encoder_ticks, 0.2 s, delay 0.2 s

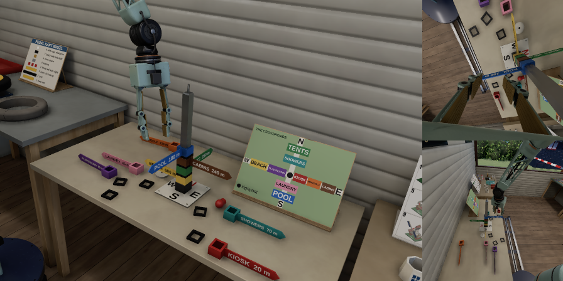R joints 53 38 113 -36 25 95, 412 -642 312, -13 -25 -96, 91 -42 -1, 66. Torso joints 239. Camera -446 -1371 839, 78 45 -44, 53 -84 8
2647,2484,3337,1635,2338,3127,66,239

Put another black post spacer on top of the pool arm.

2753,2554,3208,1902,2413,2898,66,239
